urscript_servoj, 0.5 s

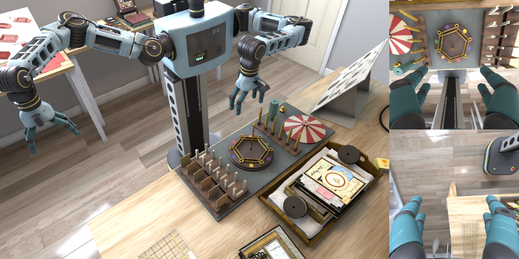R joints 39 128 -52 81 -60 89 52, 215 -672 325, 0 0 -100, 0 100 0, 112, tips 19 -66 131, 19 66 131, -19 66 131, -19 -66 131. L joints 93 12 -80 95 -86 100 -6, 406 -32 264, 0 0 -100, 0 -100 0, 93, tips 19 54 131, 19 -55 131, -19 -55 131, -19 55 131. Torso joints 682. Base. Camera 932 -556 870, -62 34 -71, 54 84 -7
servoj([0.6790, 2.2422, -0.9128, 1.4122, -1.0542, 1.5512, 0.9150]) # right
rq_move(0) # right
set_thumb([0.019, -0.066, 0.131]) # right
set_index([0.019, 0.066, 0.131]) # right
set_middle([-0.019, 0.066, 0.131]) # right
set_ring([-0.019, -0.066, 0.131]) # right
servoj([1.6276, 0.2078, -1.4034, 1.6596, -1.5020, 1.7423, -0.1092]) # left
rq_move(42) # left
set_thumb([0.019, 0.054, 0.131]) # left
set_index([0.019, -0.055, 0.131]) # left
set_middle([-0.019, -0.055, 0.131]) # left
set_ring([-0.019, 0.055, 0.131]) # left
set_torso([0.682])
set_base([0.000, 0.000, 0.0000])

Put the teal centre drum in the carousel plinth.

servoj([0.6790, 2.2418, -0.9133, 1.4111, -1.0545, 1.5509, 0.9141]) # right
servoj([1.5185, 0.6239, -1.4369, 2.0565, -1.5606, 1.6823, -0.1407]) # left
rq_move(129) # left
set_thumb([0.019, 0.033, 0.131]) # left
set_index([0.019, -0.035, 0.131]) # left
set_middle([-0.019, -0.035, 0.131]) # left
set_ring([-0.019, 0.035, 0.131]) # left
